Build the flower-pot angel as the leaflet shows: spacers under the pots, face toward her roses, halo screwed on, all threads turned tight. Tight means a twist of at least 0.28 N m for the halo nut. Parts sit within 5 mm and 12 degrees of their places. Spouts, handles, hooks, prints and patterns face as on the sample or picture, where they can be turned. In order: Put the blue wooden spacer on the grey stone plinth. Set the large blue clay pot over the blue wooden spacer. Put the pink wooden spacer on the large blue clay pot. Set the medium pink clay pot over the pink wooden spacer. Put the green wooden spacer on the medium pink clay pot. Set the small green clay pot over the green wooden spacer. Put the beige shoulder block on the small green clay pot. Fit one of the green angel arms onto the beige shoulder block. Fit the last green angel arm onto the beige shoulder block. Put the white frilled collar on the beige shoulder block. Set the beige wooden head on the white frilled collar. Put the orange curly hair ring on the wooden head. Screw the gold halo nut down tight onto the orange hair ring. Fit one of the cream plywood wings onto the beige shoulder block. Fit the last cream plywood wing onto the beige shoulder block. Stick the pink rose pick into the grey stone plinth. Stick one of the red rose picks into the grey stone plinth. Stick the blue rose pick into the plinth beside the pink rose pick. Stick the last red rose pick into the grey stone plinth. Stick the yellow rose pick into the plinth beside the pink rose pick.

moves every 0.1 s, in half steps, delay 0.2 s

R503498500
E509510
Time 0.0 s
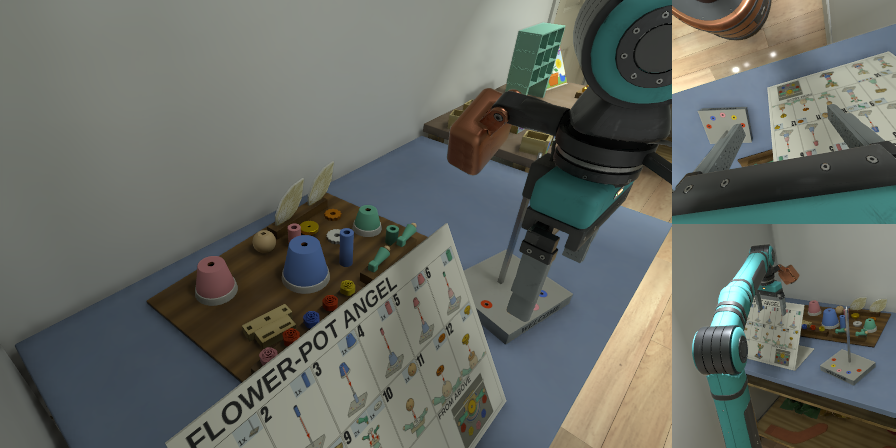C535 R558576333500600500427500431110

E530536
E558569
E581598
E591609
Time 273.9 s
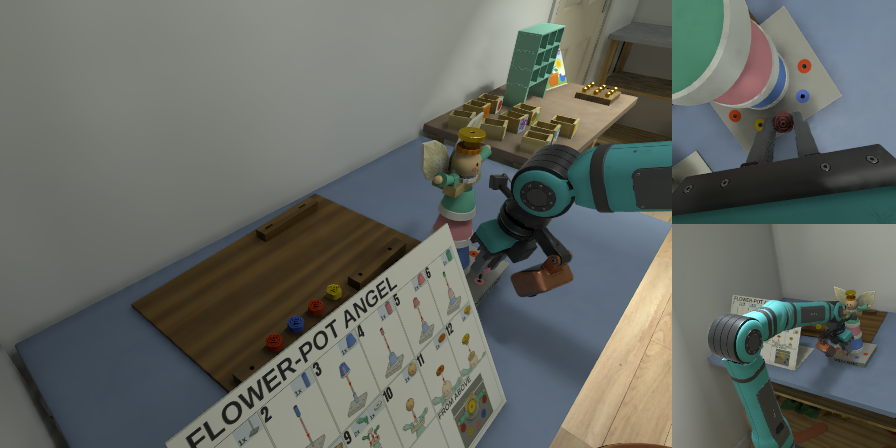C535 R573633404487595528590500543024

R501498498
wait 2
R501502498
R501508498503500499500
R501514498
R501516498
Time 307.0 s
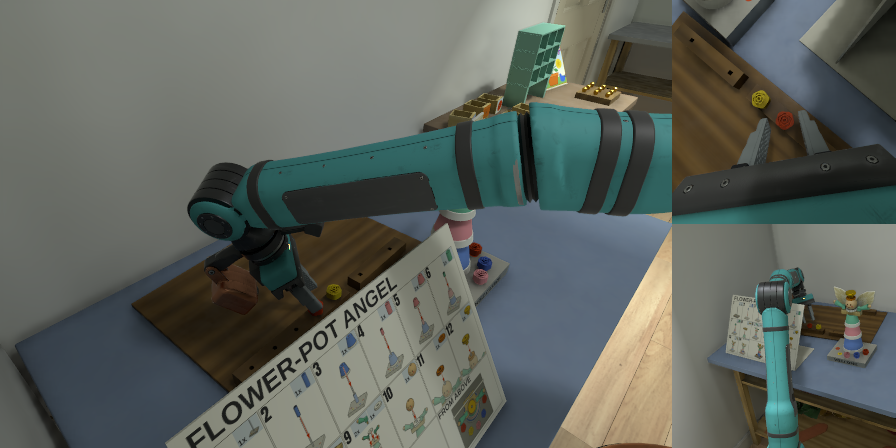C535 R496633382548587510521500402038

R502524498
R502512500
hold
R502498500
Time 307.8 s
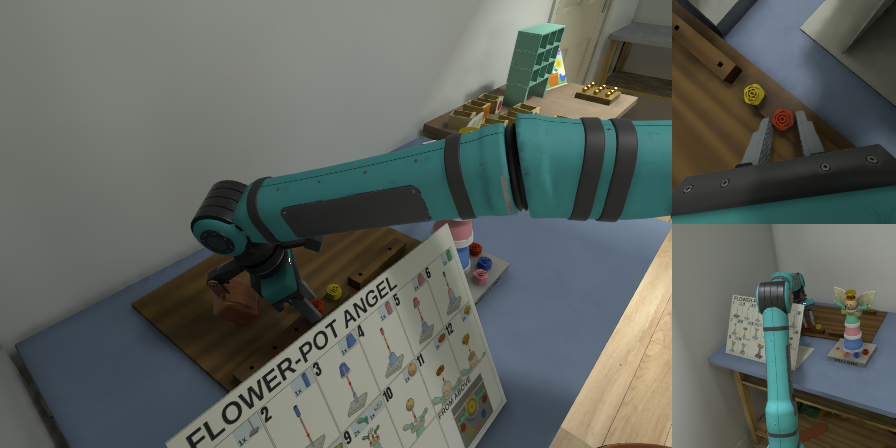C535 R496638382547588510521500402032

R502498498500500500494
R502496498
hold
hold
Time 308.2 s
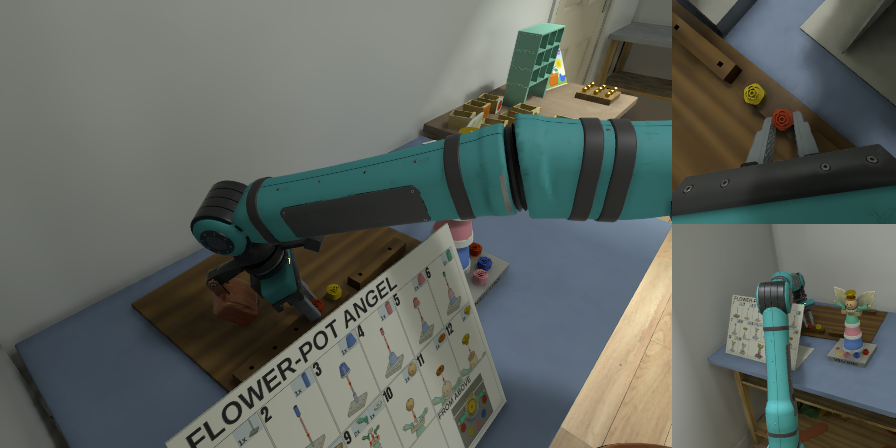C535 R496638382547588510521500402025

R502498500500500500494
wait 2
R502478500
R502460500
R506444499
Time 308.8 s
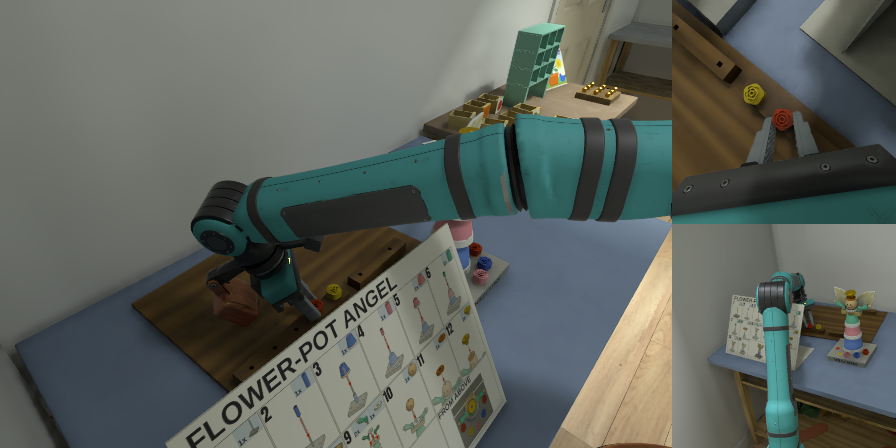C535 R496637382547587510521500402024

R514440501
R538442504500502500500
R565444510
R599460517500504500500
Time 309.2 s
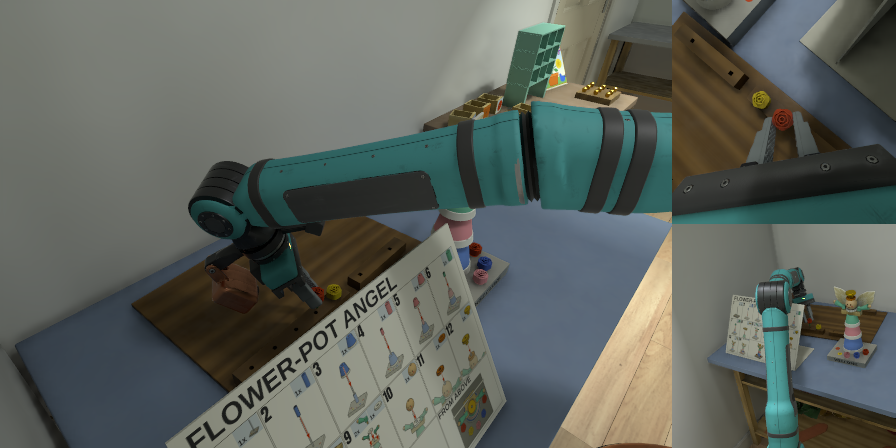C535 R498628382547588510521500402024

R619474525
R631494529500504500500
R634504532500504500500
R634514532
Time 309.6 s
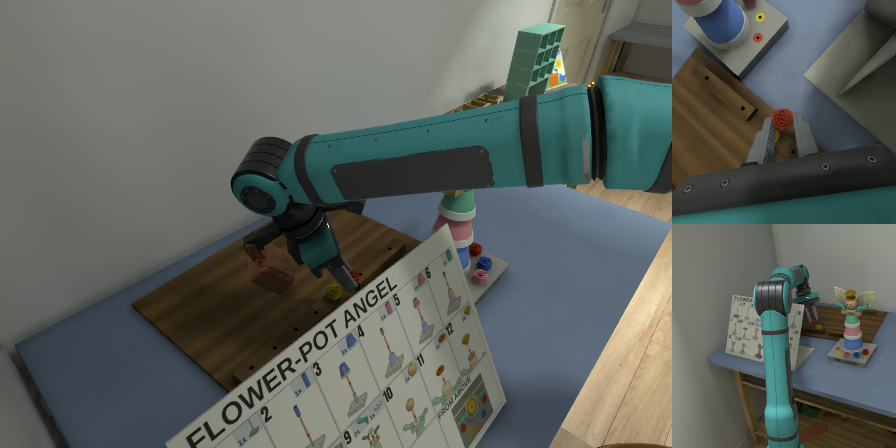C535 R520623387547588509518500402025

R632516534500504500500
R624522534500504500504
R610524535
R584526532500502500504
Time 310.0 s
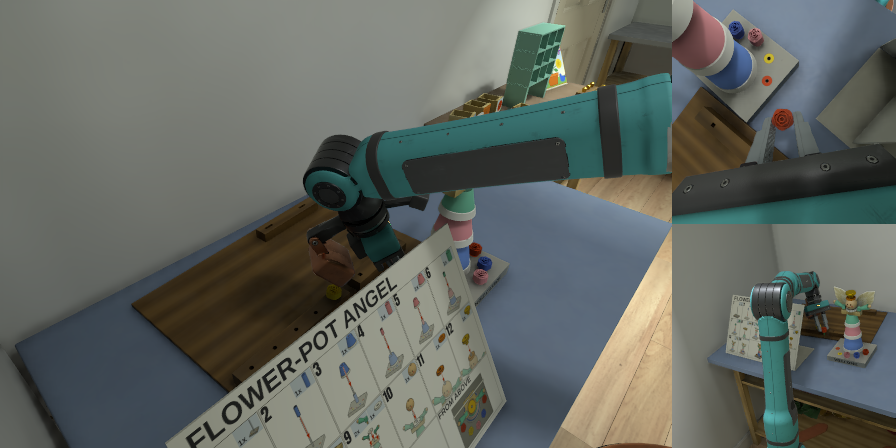C535 R542627393547588507516500401024

R560526530
R534526528
R520524525
R509516518
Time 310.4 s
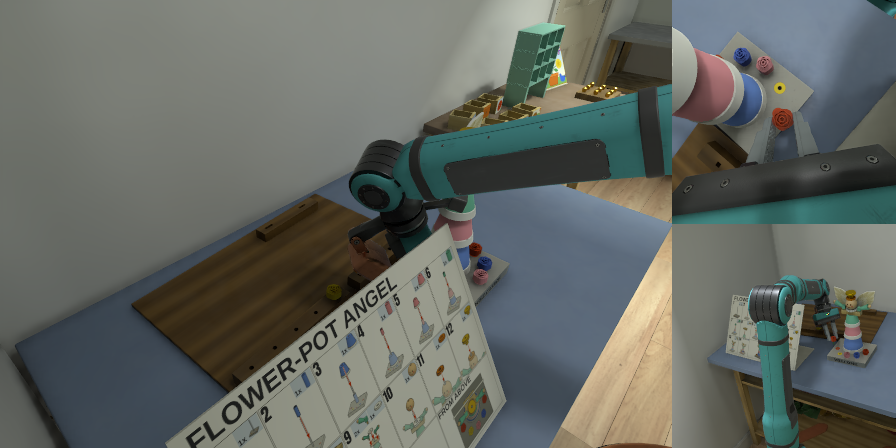C535 R552632398548588507515500401024

hold
hold
hold
hold
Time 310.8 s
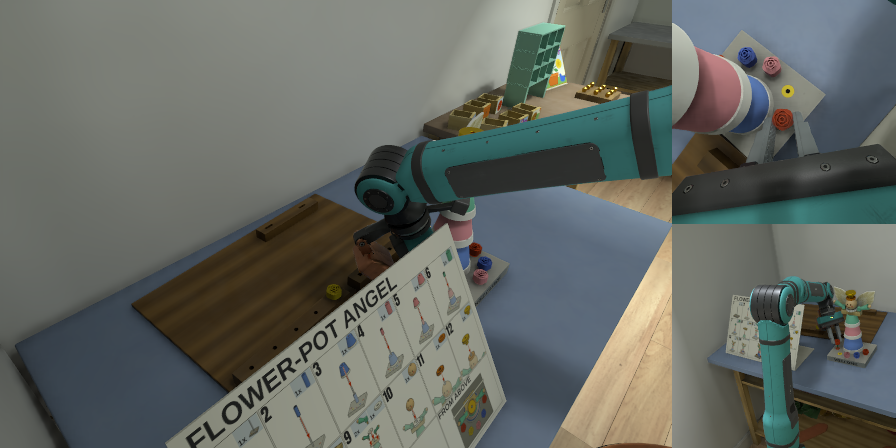C535 R553634400548588507515500401024

hold
R500502498
R500508498
R502514498
R502514498
R502514498
R502516500
